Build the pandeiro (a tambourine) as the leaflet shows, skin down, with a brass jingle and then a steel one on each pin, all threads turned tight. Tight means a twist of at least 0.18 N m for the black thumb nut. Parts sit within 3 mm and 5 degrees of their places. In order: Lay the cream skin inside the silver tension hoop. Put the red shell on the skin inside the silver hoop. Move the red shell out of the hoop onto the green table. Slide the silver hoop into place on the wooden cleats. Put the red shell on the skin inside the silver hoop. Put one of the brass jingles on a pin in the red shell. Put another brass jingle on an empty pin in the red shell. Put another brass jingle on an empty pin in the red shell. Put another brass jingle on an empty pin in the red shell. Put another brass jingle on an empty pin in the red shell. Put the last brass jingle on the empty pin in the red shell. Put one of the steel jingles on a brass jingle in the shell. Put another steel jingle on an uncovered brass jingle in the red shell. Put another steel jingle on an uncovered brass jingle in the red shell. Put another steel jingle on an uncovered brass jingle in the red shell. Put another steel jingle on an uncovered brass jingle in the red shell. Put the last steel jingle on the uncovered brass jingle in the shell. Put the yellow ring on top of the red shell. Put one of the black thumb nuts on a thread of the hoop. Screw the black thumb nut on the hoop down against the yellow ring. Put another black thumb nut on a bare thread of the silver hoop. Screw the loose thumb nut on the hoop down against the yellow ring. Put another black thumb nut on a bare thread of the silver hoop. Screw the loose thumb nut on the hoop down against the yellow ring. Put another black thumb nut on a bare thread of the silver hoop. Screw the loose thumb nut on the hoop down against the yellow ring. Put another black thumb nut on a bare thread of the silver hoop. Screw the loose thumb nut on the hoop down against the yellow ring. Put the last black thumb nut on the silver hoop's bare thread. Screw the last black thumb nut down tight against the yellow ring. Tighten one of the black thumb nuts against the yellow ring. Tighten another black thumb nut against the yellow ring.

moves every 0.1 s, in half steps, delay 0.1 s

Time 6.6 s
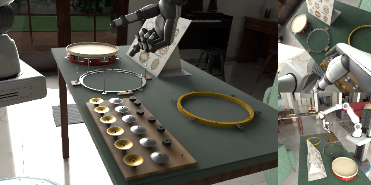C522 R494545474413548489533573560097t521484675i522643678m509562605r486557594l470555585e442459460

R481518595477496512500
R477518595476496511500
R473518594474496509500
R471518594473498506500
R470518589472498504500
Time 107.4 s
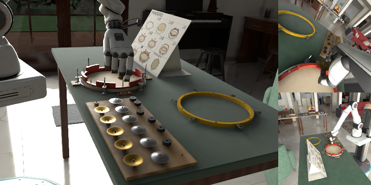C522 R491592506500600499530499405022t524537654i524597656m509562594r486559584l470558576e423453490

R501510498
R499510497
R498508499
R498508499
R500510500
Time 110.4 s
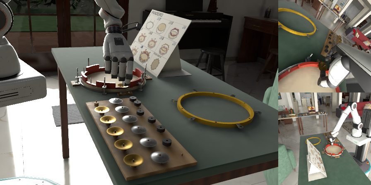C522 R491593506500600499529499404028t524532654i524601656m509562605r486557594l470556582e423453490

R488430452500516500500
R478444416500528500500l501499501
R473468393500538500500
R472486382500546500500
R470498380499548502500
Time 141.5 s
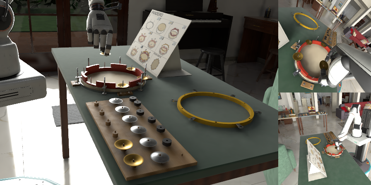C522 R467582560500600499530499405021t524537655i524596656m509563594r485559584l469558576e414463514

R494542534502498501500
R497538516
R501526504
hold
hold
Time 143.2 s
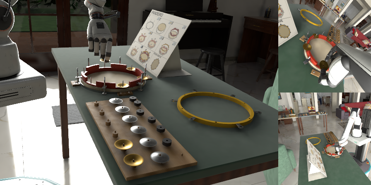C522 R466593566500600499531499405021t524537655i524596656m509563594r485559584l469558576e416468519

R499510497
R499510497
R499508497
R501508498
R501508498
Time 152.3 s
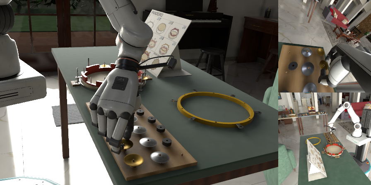C522 R497600403499600499474499403020t524538654i524597656m509562595r486558585l470557576e437456452

R499484502
R497470501
R496450505
R493432515
R486428540
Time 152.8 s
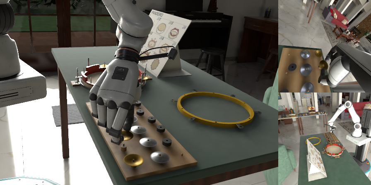C522 R497589405500600499474499403020t524538655i524597656m509562594r486559584l470557576e429451454

R471440573
R461462597
R457484610
R456498614
R456502614
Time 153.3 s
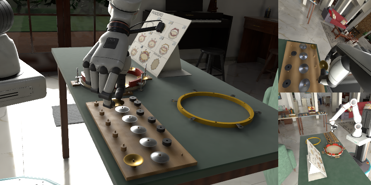C522 R487580430500600498475498403020t524538655i524597656m509562594r486559584l470557576e415446463

R456502616504498501500
R456502616504494501500
R454502615503484503500
R454500615505470504500
R454500614506458502500
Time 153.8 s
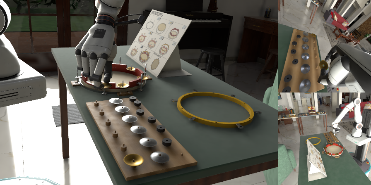C522 R475580462500600497487497401020t524538655i524597656m509562594r486559584l470557576e407444469

R457500612504450501500
R457502610503446503500
R459502606503444503500
R460500603505444504500
R463500599505444504500
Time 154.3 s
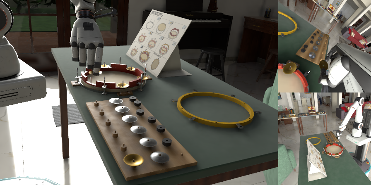C522 R464580492501600497536497407020t524538655i524597656m509562594r486559584l470557576e398443470

R463502599504444501500
R462500603504444501500
R459500605503446503500
R459500611503446503500
R461504605503452503500
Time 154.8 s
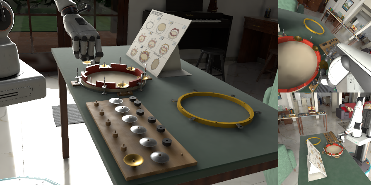C522 R454580520502600497578497437020t524538655i524597656m509562594r486559584l470557576e395443472

R463510598505462504500
R469522580503472503500
R479536561504482501500
R489540536504492501500
R495536515
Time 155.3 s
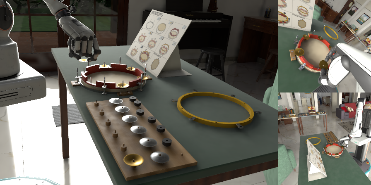C522 R447587540501600498590498456020t524538655i524597656m509562594r486559584l470557576e397446485

R497526503
R498512499
hold
Rm500500501r499500501l500500501
hold
Rm500500502
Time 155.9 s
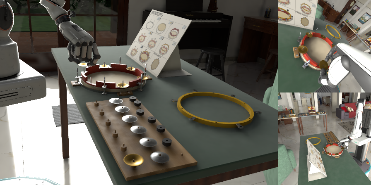C522 R446591541501600499590499457020t524538655i524597656m509562596r485559585l469557577e397446488

Rr500500501l501500501
R503498497
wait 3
R501502496
R500504492
R500506492
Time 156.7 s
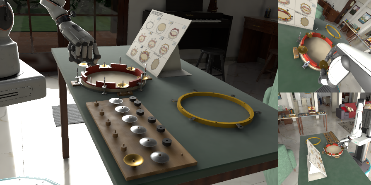C522 R446591540501600499590499457020t524538655i524597656m509562596r486559586l470557578e397446488

R502508494
R501510498
R501510498
R501510498
R501510498
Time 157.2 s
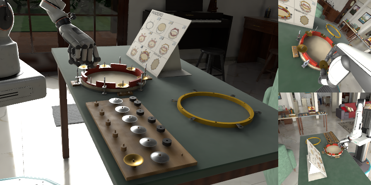C522 R447594539500600499590499457020t524538655i524597656m509562596r486559586l470557578e398447490

R500508500
R500508500
R501510498
R501510498
R501508498
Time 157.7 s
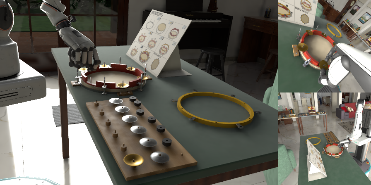C522 R447597540500600499590499457020t524538655i524597656m509562596r486559586l470557578e399448493

R501510498
R501508498
hold
hold
Rt500501500
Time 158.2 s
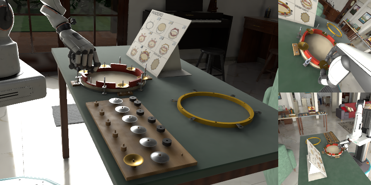C522 R447599540501600499590499457020t524538655i524597656m509562596r486559586l470557578e399449494

Ri500499500
Rt500499500i500501500
Rt500498500i500502500
Rt500497500i500503500
Rt500496500i500503500
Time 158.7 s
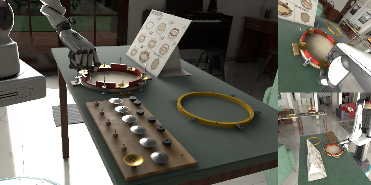C522 R447599540501600499590499457022t524537655i524598656m509562596r486559586l470557578e399449494

Rt499496500i499503500m500500504r500500503l500499502
Rm500500507r500498505l501498504
Rm500500507r500497505l501498504
Rt500499500m500500505r500498504l501499503
R501498498r500500503l500500503
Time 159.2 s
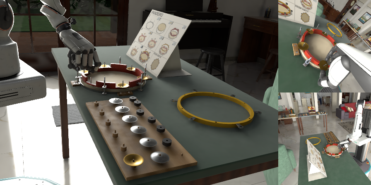C522 R447599540501600499590499457028t523532655i523601656m509562603r486557591l470555582e399449494

hold
R501494498
R501480498r500500501
R501462496
R504440487500504500500
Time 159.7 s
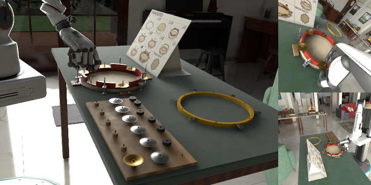C522 R447595539501600499590499457029t523532655i523601656m509562605r486557594l470555584e398447490

R511428472500510500500
R523436440500524500500
R535454408500538500500
R541476389499550502500
R544492384497558501500
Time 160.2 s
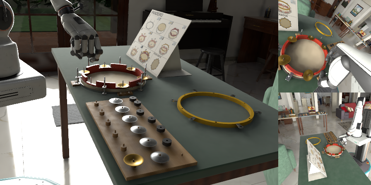C522 R454580521500600501575501434029t523532655i523601656m509562605r486557594l470555584e395443472

R544500384498564499500
R544502384496570499500
R545500382496572499500
R545500382496572499500
R543502383496570499500
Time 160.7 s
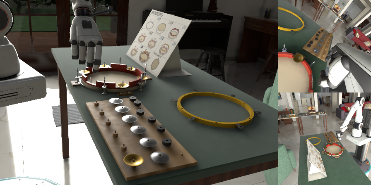C522 R465580490499600501520502402029t523532655i523601656m509562605r486557594l470555584e400443470

R544502384496570499500
R545500382496568499500
R545500382494562498500
R543502383494556498500
R543502381496548499500
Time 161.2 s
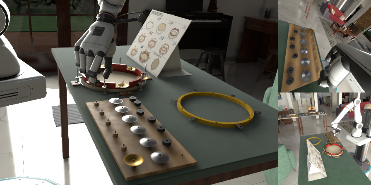C522 R478580458499600502460501408029t523532655i523601656m509562605r486557594l470555584e413445469

R543500383496534499500
R542500385496520499500
R542500385
R545500382494502498500
R544500384
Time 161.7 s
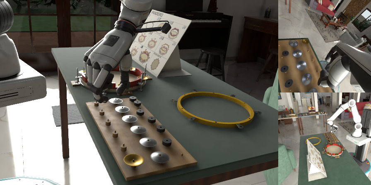C522 R489580427499600502445501416029t523532655i523601656m509562605r486557594l470555584e424449460

R545502382
R542502385
R541504389
R538516397
R532532411
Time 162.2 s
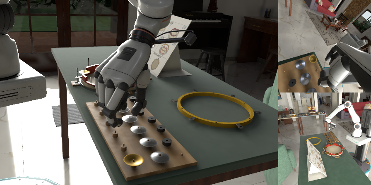C522 R501582396499600502445501417029t523532655i523601656m509562605r486557594l470555584e435455449

R520546441
R513552466
R505548485
R500536494
R500518500
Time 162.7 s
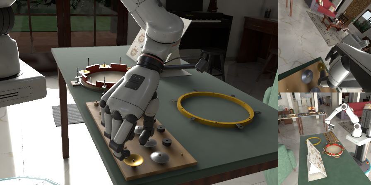C522 R504594387500600501445500416029t523532655i523601656m509562605r486557594l470555584e444463443

hold
R497500501500500500500
R497500501
hold
R499504502
R497512503
R497518503
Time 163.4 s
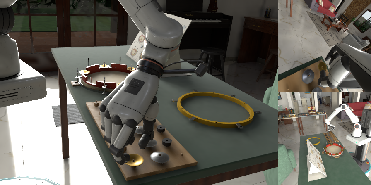C522 R504596387500600500445500417029t523532655i523601656m509562605r486557594l470555584e445464443

R497518503
R499512502
R499508502
hold
R497500501
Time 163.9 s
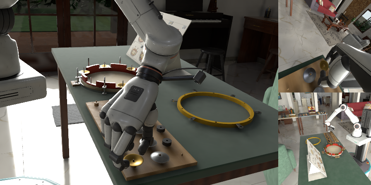C522 R504600387500600500445500417029t523532655i523601656m509562605r486557594l470555584e447465443

hold
hold
R497498501499500502500
Rt500506500i500497500
R500498500t501508500i501495500
hold
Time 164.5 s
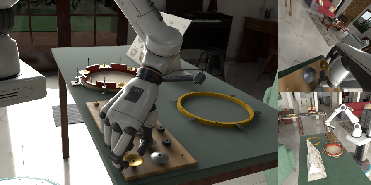C522 R504600387499600500445499417025t523535655i523600656m509562605r486557594l470555584e447465443

Rt500501500i500499500
Rt500500499i500498499m500500499r500500499l501500499
Rt500501499i500497499m500500496r500500496l501501497
Rm500500495l501501496
Rt500502499m500500495r500500496
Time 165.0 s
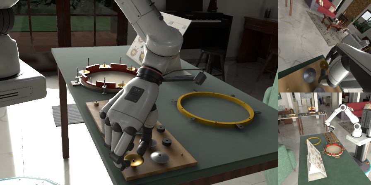C522 R504600387499600500445499417021t524537654i524597656m509562602r486557591l470556582e447465443

Ri500497500m500500496r500500496l500501497
Rt500502500m500500496r500500496l500501497
Rm500500496r500501496l500501497
Ri500498499l500501497
R497496501r500502498
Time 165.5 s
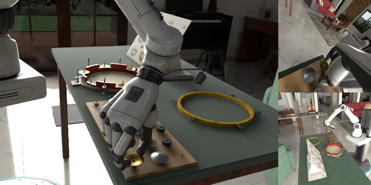C522 R504600387499600500445499417020t524538654i524596656m509562596r486558586l470557577e447465443

R497492501
R499478502t500503499i500498499m500501499r499501499
R499462504
R495442509
R489430522
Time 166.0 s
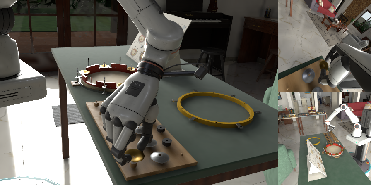C522 R504594388499600500445499416020t524538654i524596656m509563594r486559584l469558576e443461444

R480434552
R471448581
R463470599
R458490608
R456500614
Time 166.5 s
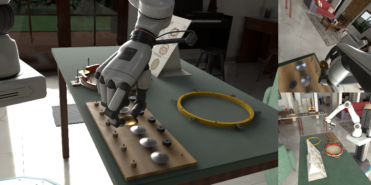C522 R497580406500600499445499416020t524538654i524596656m509563594r485559584l469558576e430452455

R456500614502502501500
R456500614
R457502612
R457502612
R457500612
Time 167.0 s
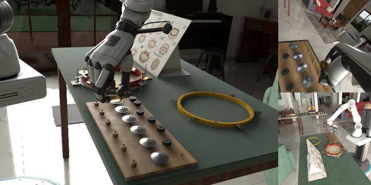C522 R486580437500600498444499417020t524538654i524596656m509563594r485559584l469558576e422448465

R457500612504502501500
R459502613
R459502611
R457500612
R457500612
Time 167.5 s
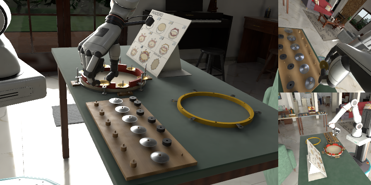C522 R475580468500600498444499417020t524538654i524596656m509563594r485559584l469558576e417447473

R457500612504502501500
R460500609
R460502609
R463508599
R467516586
